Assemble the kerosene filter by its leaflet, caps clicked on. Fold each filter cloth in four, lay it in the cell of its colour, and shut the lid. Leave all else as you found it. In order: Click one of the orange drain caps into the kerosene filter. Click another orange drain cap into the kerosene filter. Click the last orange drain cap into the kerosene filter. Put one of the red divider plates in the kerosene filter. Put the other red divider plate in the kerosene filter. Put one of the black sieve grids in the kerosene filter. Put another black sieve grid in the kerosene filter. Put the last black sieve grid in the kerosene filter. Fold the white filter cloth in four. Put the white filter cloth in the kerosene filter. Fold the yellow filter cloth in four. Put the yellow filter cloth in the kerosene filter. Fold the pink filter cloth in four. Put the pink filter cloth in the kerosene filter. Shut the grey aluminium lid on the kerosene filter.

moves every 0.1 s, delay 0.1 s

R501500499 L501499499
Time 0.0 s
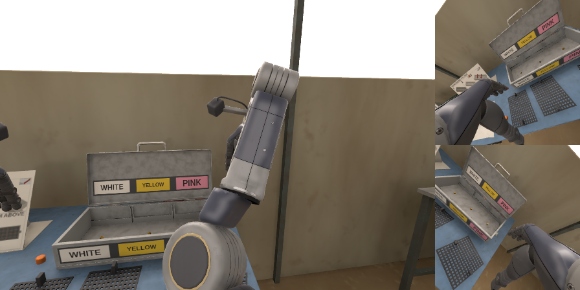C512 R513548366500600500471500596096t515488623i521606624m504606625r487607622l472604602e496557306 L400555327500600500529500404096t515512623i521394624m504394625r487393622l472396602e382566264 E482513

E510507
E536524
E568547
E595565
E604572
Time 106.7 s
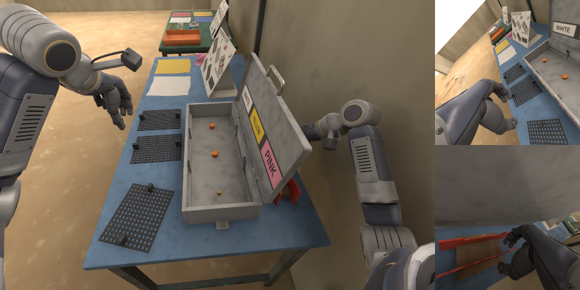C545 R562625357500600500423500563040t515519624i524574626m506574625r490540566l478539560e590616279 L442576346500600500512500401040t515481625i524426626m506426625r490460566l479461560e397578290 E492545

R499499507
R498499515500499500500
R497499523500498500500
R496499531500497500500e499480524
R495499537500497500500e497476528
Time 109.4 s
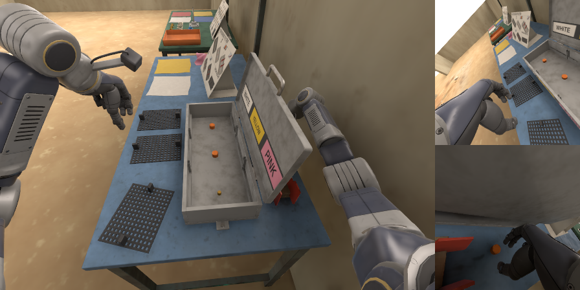C545 R551643397500600500417500556040t515519624i524574626m506574625r490540566l478539560e574595308 L442576346500600500512500401040t515481625i524426626m506426625r490460566l479461560e397578289 E492545

R492516498
R494514498
R496511498
R497508498
R498504499
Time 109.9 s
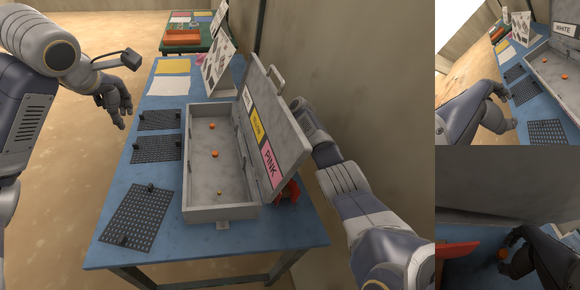C545 R547651396500600500417500556040t515519624i524574626m506574625r490540566l478539560e571598308 L442576346500600500512500401040t515481625i524426626m506426625r490460566l479461560e397578289 E492545

R499501499
hold
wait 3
R500498498
hold
hold
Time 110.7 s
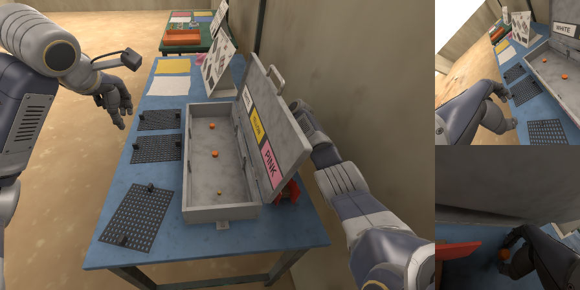C545 R546652396500600500417500556040t515519624i524574626m506574625r490540566l478539560e570598308 L442576346500600500512500401040t515481625i524426626m506426625r490460566l479461560e397578289 E492545

hold
Rt500505500i500495500m500495500
hold
Rt500505500i500495500m500495500
Rt500504500i500494500m500495500
Rt500504500i500494500m500495500
Rt500504500i500494500m500495500
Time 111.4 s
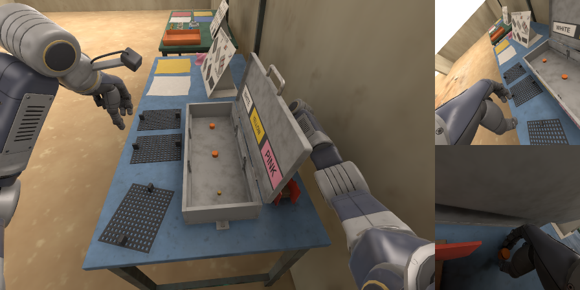C545 R546652396500600500417500556028t515525624i524568626m506568625r490540566l478539560e570598308 L442576346500600500512500401040t515481625i524426626m506426625r490460566l479461560e397578289 E492545

Rt500504500i500494500m500495500
Rt500499500i500499500m500495500
Rm500498500
Rt500507499i499496499m500499499r500500499
Rt501514497i499493498m500497498r500500497l501500497
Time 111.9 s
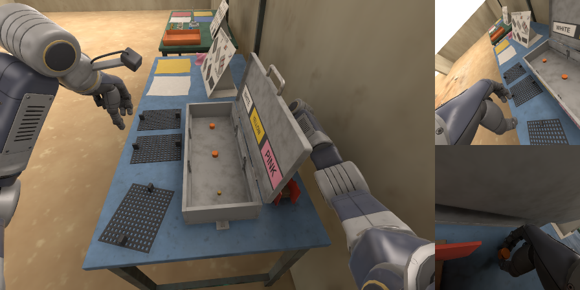C545 R546652396500600500417500556022t515526625i524563626m506562626r490540566l478539560e570598308 L442576346500600500512500401040t515481625i524426626m506426625r490460566l479461560e397578289 E492545

Rt501510498i499495499m500498499
Rt501510497i499494498m500496498r500500497
Rr500500497l501501497
Rt501510497
Rt501511497r500500497
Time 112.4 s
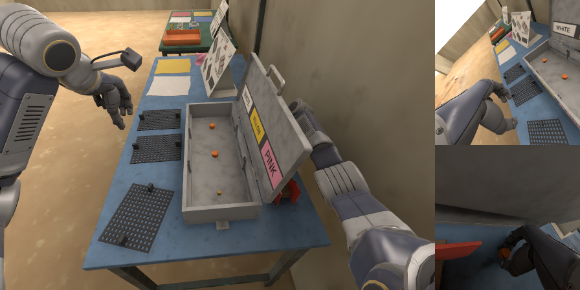C545 R546652396500600500417500556019t515528624i524562625m507562625r490540562l479539556e570598308 L442576346500600500512500401040t515481625i524426626m506426625r490460566l479461560e397578289 E492545

Rr500500497l500500498
R500497498i499494498l500500498
R502494498t501512497r500501497l500500498
R505489498m499495498l500501498
R508482498t502512497i499493498
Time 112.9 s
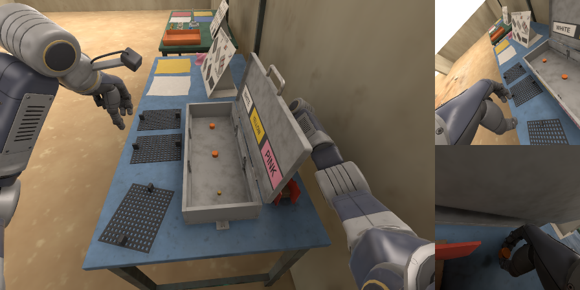C545 R547651396500600500417500556019t515528624i524562625m507562625r490541558l479540552e571598308 L442576346500600500512500401040t515481625i524426626m506426625r490460566l479461560e397578289 E492545

R511474497r500501499e511491500
R513468496t502513497l500501499e514489500
R515464495r499501499
R515462494r499501499
R514465491i499492498
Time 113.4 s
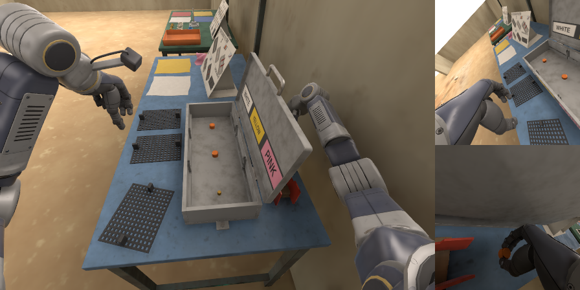C545 R554635395500600500417500556018t515529624i524562625m506562625r490542556l478542551e577595307 L442576346500600500512500401040t515481625i524426626m506426625r490460566l479461560e397578289 E492545

R513471486500501500500t501514496
R511479477500502500500r500501500
R508488468500502500500
R506494462499502500500
R505497459499503501500
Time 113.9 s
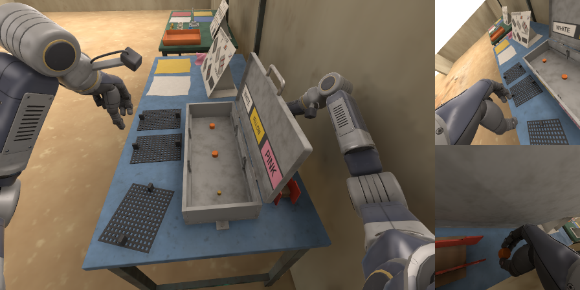C545 R559623383500600501419500558018t515529624i524561626m506562625r490543556l478542551e586598300 L442576346500600500512500401040t515481625i524426626m506426625r490460566l479461560e397578289 E492545

R504498458500503501500e513523471
R504499458500502500500
R504499458499502500500
R504499458499503500500
R504499459499503500500
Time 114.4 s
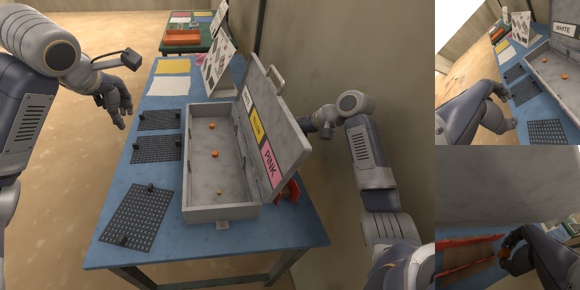C545 R562623361500600501422499562018t515529624i524561626m506562625r490543556l478542551e591611284 L442576346500600500512500401040t515481625i524426626m506426625r490460566l479461560e397578289 E492545

R503499460499503500500
R502499464500503500500
R502499469500502500500
R502500477499501500500e500507485
R501500486499501500500
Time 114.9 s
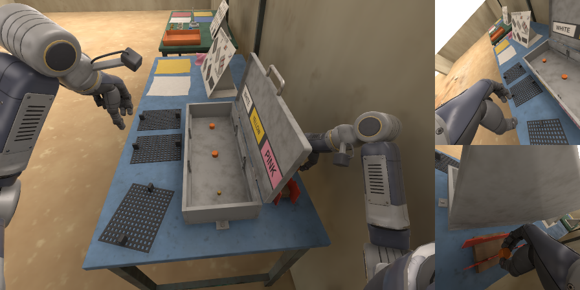C545 R563622342500600501425499566018t515529624i524561626m506562625r490543556l478542551e590621270 L442576346500600500512500401040t515481625i524426626m506426625r490460566l479461560e397578290 E492545

R500499492
hold
Rt503514496i498492497
hold
R500500499
